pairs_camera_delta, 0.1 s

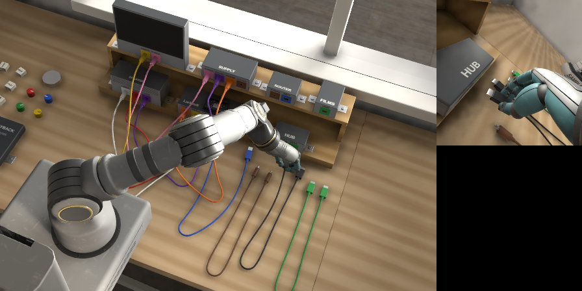R 174 51 1594, 0 48 88, 90 37 -21, 9, tips 12 30 104, 21 52 106, 5 50 104. Base. Camera 2160, 4 -56 -83

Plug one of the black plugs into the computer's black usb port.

position x=-32 y=-21 z=-34 rotation rx=-0.6 ry=+1.6 rz=+0.7 grip=-9 thumb thumb_x=+4 thumb_y=+21 thumb_z=-9 index index_x=-2 index_y=-12 index_z=-4 middle middle_x=-1 middle_y=-8 middle_z=-4 | base forward=+0 left=+0 turn_left=+0.0
